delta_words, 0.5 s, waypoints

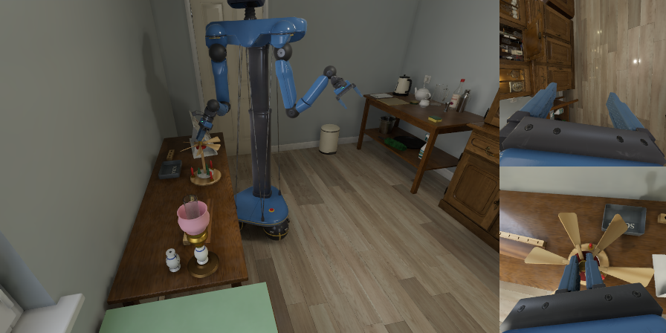R -346 613 1428, -47 85 -23, -46 -1 89, 16. L 603 439 1488, 64 73 -21, -74 67 8, 94. Base. Camera 1668, -2 50 86, 100 5 0

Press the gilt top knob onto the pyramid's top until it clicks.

R down 8 near 1 tipaway 0 open 24 L left 1 down 1 near 1 B500500500
